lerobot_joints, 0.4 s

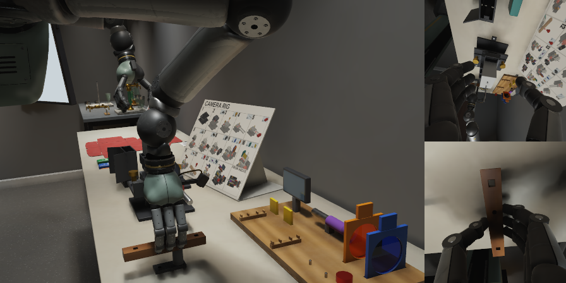R joints 85 36 -125 130 -65 -27 -80, 303 -184 46, 0 -4 -100, -17 -98 4, 19, tips 0 -18 144, 23 18 146, 0 18 146, -23 19 146. L joints 136 75 -140 109 -65 32 -54, 451 350 270, 0 -47 -88, 100 0 0, 70, tips 0 45 145, 23 -43 146, 0 -43 147, -23 -43 147. Torso joints 879. Base. Camera 28 -872 406, 48 85 -21, 86 -50 -5
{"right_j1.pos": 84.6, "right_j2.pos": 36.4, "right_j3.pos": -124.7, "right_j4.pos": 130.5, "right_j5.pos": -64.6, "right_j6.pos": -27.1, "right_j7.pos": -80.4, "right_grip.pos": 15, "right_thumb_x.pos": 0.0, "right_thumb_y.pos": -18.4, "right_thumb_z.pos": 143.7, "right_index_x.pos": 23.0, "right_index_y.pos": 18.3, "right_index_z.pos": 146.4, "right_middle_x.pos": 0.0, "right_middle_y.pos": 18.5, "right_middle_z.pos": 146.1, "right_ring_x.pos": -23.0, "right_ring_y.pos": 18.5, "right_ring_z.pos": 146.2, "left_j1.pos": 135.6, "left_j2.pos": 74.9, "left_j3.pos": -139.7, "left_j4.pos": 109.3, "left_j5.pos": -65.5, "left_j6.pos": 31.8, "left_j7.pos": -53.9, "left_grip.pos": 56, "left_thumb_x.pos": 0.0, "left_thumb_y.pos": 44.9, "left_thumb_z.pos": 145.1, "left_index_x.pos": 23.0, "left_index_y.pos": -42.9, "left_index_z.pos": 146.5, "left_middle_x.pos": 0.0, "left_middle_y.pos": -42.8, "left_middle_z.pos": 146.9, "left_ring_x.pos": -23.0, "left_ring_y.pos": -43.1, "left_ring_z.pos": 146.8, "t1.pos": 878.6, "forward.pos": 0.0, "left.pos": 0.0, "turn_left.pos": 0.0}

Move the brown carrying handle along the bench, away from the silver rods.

{"right_j1.pos": 84.4, "right_j2.pos": 36.5, "right_j3.pos": -124.8, "right_j4.pos": 130.3, "right_j5.pos": -64.4, "right_j6.pos": -27.3, "right_j7.pos": -80.8, "right_grip.pos": 17, "right_thumb_x.pos": 0.0, "right_thumb_y.pos": -19.4, "right_thumb_z.pos": 143.7, "right_index_x.pos": 23.0, "right_index_y.pos": 19.3, "right_index_z.pos": 146.5, "right_middle_x.pos": 0.0, "right_middle_y.pos": 19.5, "right_middle_z.pos": 146.1, "right_ring_x.pos": -23.0, "right_ring_y.pos": 19.5, "right_ring_z.pos": 146.3, "left_j1.pos": 124.3, "left_j2.pos": 75.4, "left_j3.pos": -131.3, "left_j4.pos": 111.1, "left_j5.pos": -71.5, "left_j6.pos": 16.6, "left_j7.pos": -58.7, "left_grip.pos": 62, "left_thumb_x.pos": 0.0, "left_thumb_y.pos": 48.9, "left_thumb_z.pos": 145.1, "left_index_x.pos": 23.0, "left_index_y.pos": -47.6, "left_index_z.pos": 146.5, "left_middle_x.pos": 0.0, "left_middle_y.pos": -47.6, "left_middle_z.pos": 146.9, "left_ring_x.pos": -23.0, "left_ring_y.pos": -47.1, "left_ring_z.pos": 146.8, "t1.pos": 879.3, "forward.pos": 0.0, "left.pos": 0.0, "turn_left.pos": 0.0}
